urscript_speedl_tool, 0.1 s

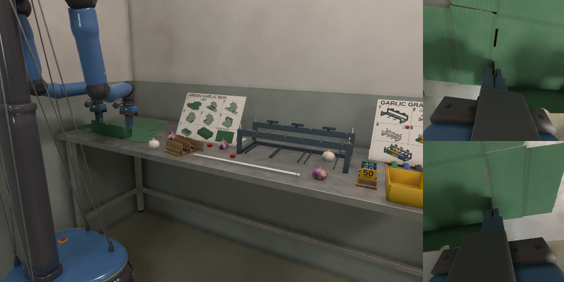R -467 373 1580, -3 100 -1, 91 2 -41, 2. L -676 378 1686, 0 100 2, 87 0 -48, 7. Base. Camera 435, 0 27 96, 100 -1 0

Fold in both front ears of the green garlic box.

speedl(in_tool([0.000, 0.000, 0.000, 0.00, 0.00, 0.00]), a=5) # right
rq_move(187) # right
speedl(in_tool([0.000, 0.000, 0.000, 0.00, 0.02, -0.05]), a=5) # left
rq_move(196) # left
set_base([0.000, 0.000, 0.00])
